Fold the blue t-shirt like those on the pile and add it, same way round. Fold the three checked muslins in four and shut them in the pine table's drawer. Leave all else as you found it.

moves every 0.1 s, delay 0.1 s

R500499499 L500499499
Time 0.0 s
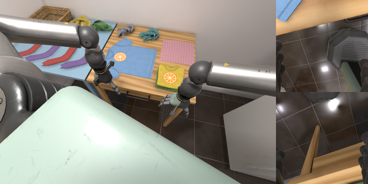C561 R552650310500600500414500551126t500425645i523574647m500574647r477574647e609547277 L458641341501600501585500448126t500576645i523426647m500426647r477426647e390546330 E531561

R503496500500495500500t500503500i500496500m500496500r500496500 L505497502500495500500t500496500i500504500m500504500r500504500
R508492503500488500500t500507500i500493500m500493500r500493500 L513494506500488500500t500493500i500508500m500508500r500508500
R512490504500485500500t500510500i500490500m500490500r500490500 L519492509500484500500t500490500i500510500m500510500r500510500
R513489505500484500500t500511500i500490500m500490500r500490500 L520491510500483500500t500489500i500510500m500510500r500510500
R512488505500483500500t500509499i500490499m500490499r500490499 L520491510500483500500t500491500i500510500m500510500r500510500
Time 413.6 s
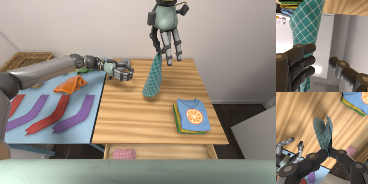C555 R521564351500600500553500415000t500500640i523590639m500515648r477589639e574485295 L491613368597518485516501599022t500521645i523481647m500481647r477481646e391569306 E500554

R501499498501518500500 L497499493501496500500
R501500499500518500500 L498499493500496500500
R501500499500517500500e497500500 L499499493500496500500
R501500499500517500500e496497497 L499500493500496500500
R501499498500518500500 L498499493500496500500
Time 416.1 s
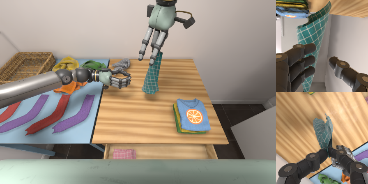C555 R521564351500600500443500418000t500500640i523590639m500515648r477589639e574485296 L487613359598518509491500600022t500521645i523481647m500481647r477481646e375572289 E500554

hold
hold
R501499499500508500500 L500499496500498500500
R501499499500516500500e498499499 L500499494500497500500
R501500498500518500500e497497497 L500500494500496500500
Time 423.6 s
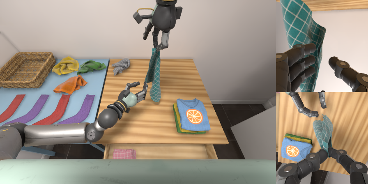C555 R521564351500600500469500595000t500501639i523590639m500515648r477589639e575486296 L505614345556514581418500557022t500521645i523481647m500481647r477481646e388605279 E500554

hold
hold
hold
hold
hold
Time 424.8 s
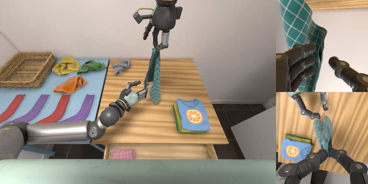C555 R521564351500600500469500595000t500501639i523590639m500515648r477589639e575486296 L507614347556513581418500557022t500521645i523481647m500481647r477481646e390606280 E500554

L506501507500501500500
L504500504
L501499500500500500500
hold
hold
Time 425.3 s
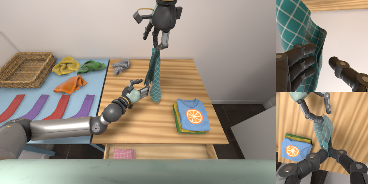C555 R521564351500600500469500595000t500501639i523590639m500515648r477589639e575486296 L509615351557514581418500558022t500521645i523481647m500481647r477481646e392605283 E500554

hold
L501499499t500499500i500501500m500501500r500501500
Lt500496500i500505500m500505500r500504500
L501498499t500495500r500505500
Lt500495500i500505500m500505500
L500498499t500495500i500506500m500505500r500505500
L500498499t500495500i500505500m500505500r500505500
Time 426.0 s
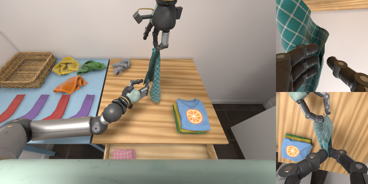C555 R521564351500600500469500595000t500501639i523590639m500515648r477589639e575486296 L509614351557514581418500557014t500517645i523485647m500485647r477485646e392605283 E500554

Lt500495500i500506500m500505500r500505500
L501499499t500495500i500506500m500506500r500505500
Lt500495500i500506500m500506500r500505500
Lt500495500i500506500m500506500r500505500
Lt500495500i500506500m500506500r500505500
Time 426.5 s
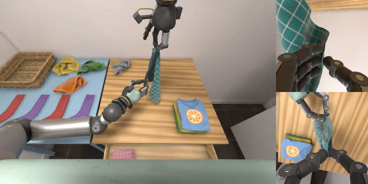C555 R521564351500600500469500595000t500501639i523590639m500515648r477589639e575486296 L509614351557514581418500557000t500510645i523493647m500493647r477492647e392605283 E500554

Lt500494500m500507499r500505500
Lt500493499r500505500
Lt500494497i500503498m500507497r500502499
Lt500490495i500504498m500510496r500503498
Lt500487494i500505498m500512496r500504498
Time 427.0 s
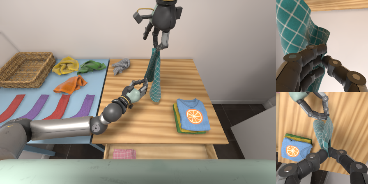C555 R521564351500600500469500595000t500501639i523590639m500515648r477589639e575486296 L509614351557514581418500557000t500509647i523499647m500493649r477498647e392605283 E500554

Lm500511496
hold
Lm500512495
hold
hold
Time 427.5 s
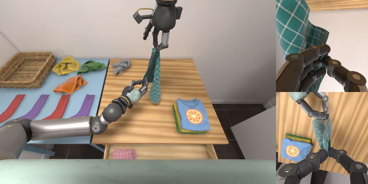C555 R521564351500600500469500595000t500501639i523590639m500515648r477589639e575486296 L509614351557514581418500557000t500508646i523504645m500492649r477502645e392605283 E500554

hold
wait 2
Lt500491495i500497500m500509495r500498500
Lt500501497i500488501m500500497r500490501
Lt500511499i500484501m500491498r500483501
Lt500514499i500480501m500489498r500483501
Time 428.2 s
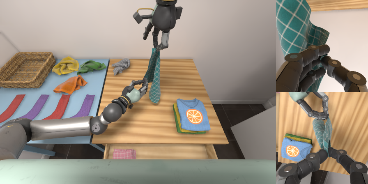C555 R521564351500600500469500595000t500501639i523590639m500515648r477589639e575486296 L509614351557514581418500557000t500508645i523501645m500491648r477499645e392605283 E500554

Lt500513500i500484501m500489499r500486501
Lt500507500i500490501
Lm500497500
hold
hold
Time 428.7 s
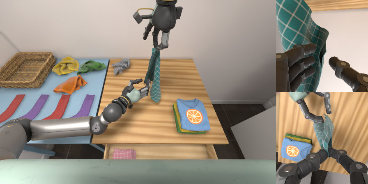C555 R521564351500600500469500595000t500501639i523590639m500515648r477589639e575486296 L509614351557514581418500557024t500521645i523481646m500480646r477481647e392605283 E500554

hold
hold
hold
hold
hold
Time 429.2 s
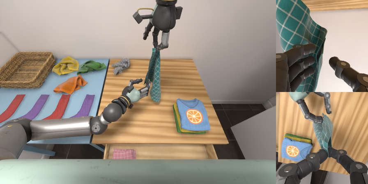C555 R521564351500600500469500595000t500501639i523590639m500515648r477589639e575486296 L509614351557514581418500557024t500521645i523481646m500480646r477480647e392605283 E500554

hold
hold
hold
hold
hold
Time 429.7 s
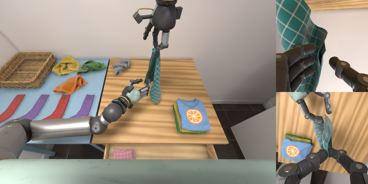C555 R521564351500600500469500595000t500501639i523590639m500515648r477589639e575486296 L509614351557514581418500557024t500521645i523481646m500480646r477480647e392605283 E500554

hold
hold
hold
hold
hold
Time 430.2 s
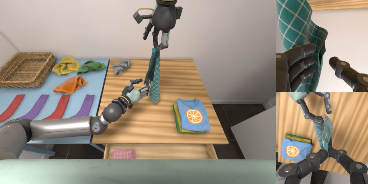C555 R521564351500600500469500595000t500501639i523590639m500515648r477589639e575486296 L509614351557514581418500557024t500521645i523481646m500480646r477480647e392605283 E500554

hold
hold
hold
hold
hold
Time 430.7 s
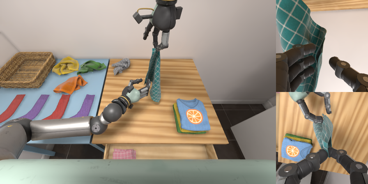C555 R521564351500600500469500595000t500501639i523590639m500515648r477589639e575486296 L509614351557514581418500557024t500521645i523481646m500480646r477480647e392605283 E500554

hold
hold
Lr500497500
Lr500494501
hold
Lr500494501
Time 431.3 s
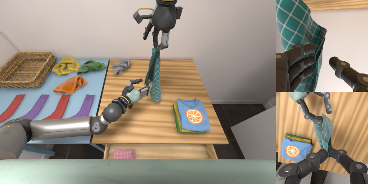C555 R521564351500600500469500595000t500501639i523590639m500515648r477589639e575486296 L509614351557514581418500557024t500521645i523481646m500480646r477479647e392605283 E500554

Lr500494501
Lr500494501
Lr500494501
Lr500494500
Lr500494500
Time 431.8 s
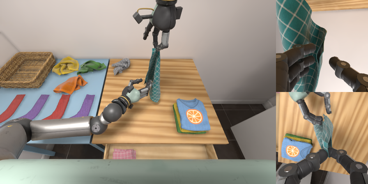C555 R521564351500600500469500595000t500501639i523590639m500515648r477589639e575486296 L509614351557514581418500557024t500521645i523481646m500480646r477469648e392605283 E500554

Lr500494500
Lr500494500
Lr500494500
Lr500494500
L498500496r500494500
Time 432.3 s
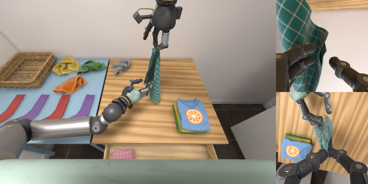C555 R521564351500600500469500595000t500501639i523590639m500515648r477589639e575486296 L509614351557514581418500557024t500521645i523481646m500480646r477461648e392605283 E500554

L495501492r500494500
L494504490r500494500
L495507492r500494499
L496510495r500494499
L497511497r500494499
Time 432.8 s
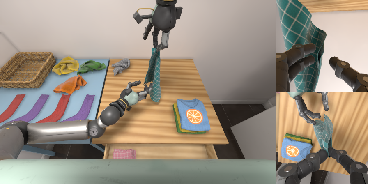C555 R521564351500600500469500595000t500501639i523590639m500515648r477589639e575486296 L507616348557514581418500557024t500521645i523481646m500480646r477453649e390605280 E500554

L496510499r500494499
L495508501r500494499
L493506503r500494499
L491504505r500495499
L491503507
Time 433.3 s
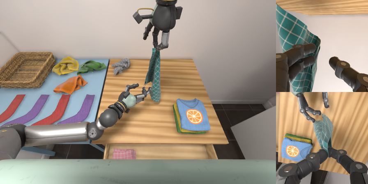C555 R521564351500600500469500595000t500501639i523590639m500515648r477589639e575486296 L503621348557514581418500557024t500521645i523481646m500480646r477444647e388605278 E500554

L491503507r500497500
L493502505
hold
Lr500498500
hold
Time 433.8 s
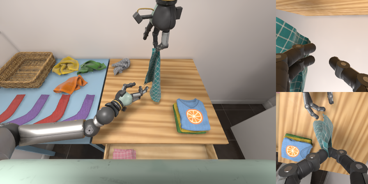C555 R521564351500600500469500595000t500501639i523590639m500515648r477589639e575486296 L499623351557514581418500557024t500522645i523481646m500480646r477439647e385602277 E500554

Lr500498500
hold
Lr500498500
hold
Lr500498500
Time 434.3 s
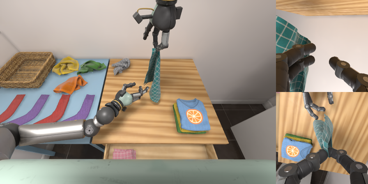C555 R521564351500600500469500595000t500501639i523590639m500515648r477589639e575486296 L499623351557514581418500557024t500522645i523481646m500480646r477437647e385602277 E500554

Lr500498500
L501499500500502500500
L501499501501507499500
L501500502501511499500
L501501502501512499500
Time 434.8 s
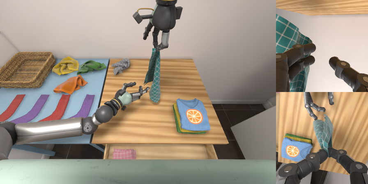C555 R521564351500600500469500595000t500501639i523590639m500515648r477589639e575486296 L500623352562513577422500563024t500522645i523481646m500480646r477434647e383600278 E500554

L501501503501512499500e491482507
L501500502501512499500
L501500503501513499500
L502500503501513498500
L502500503501512498500
